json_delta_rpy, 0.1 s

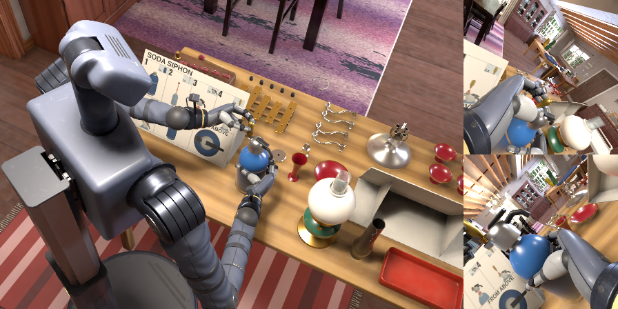R 518 -56 144, 36 92 -13, 93 -36 1, 95, tips 16 -11 123, 22 99 125, 4 99 125, -12 98 122, -27 94 107. L 513 -7 297, 37 -91 -16, -92 -38 4, 13, tips 15 -32 125, 24 -59 125, 6 -60 125, -11 -43 56, -22 -42 51. Base. Camera -195 -606 1392, 43 40 -81, 75 -65 8

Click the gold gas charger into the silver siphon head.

{"right": {"grip": 0.83, "little": {"little_x": 1.0, "little_y": 0.6, "little_z": 0.4}}, "left": {"position": {"x": -0.2, "y": 0.1, "z": -1.6}, "grip": 0.00}}
